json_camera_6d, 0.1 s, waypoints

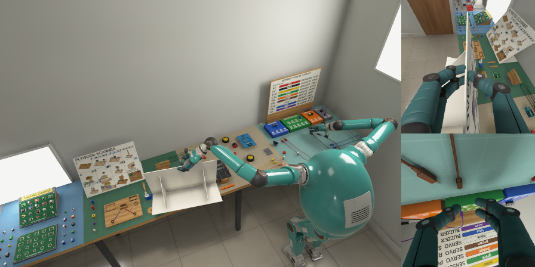R 908 -39 2091, -39 7 92, -89 22 -40, 25, tips 0 -22 146, 12 20 146, -12 21 147. L -114 191 1455, -72 58 37, -15 -66 74, 0, tips 0 6 144, 12 -10 145, -12 -5 146. Base. Camera 2305, -8 -75 -66
{"right": {"position": [0.908, -0.039, 2.091], "rotation": [0.231, 0.973, 0.025, -0.890, 0.222, -0.398], "gripper": 0.025, "thumb": [0.000, -0.022, 0.146], "index": [0.012, 0.020, 0.146], "middle": [-0.012, 0.021, 0.147]}, "left": {"position": [-0.114, 0.191, 1.455], "rotation": [-0.672, -0.480, -0.564, -0.153, -0.655, 0.740], "gripper": 0.000, "thumb": [0.000, 0.006, 0.144], "index": [0.012, -0.010, 0.145], "middle": [-0.012, -0.005, 0.146]}, "base": [0.000, 0.000, 0.000]}

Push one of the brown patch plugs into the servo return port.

{"right": {"position": [0.909, -0.038, 2.090], "rotation": [0.023, 1.000, 0.006, -0.906, 0.023, -0.423], "gripper": 0.025, "thumb": [0.000, -0.022, 0.146], "index": [0.012, 0.020, 0.146], "middle": [-0.012, 0.021, 0.147]}, "left": {"position": [-0.114, 0.190, 1.454], "rotation": [-0.672, -0.487, -0.558, -0.152, -0.647, 0.747], "gripper": 0.001, "thumb": [0.000, -0.020, 0.127], "index": [0.012, 0.010, 0.135], "middle": [-0.012, 0.024, 0.127]}, "base": [0.000, 0.000, 0.000]}
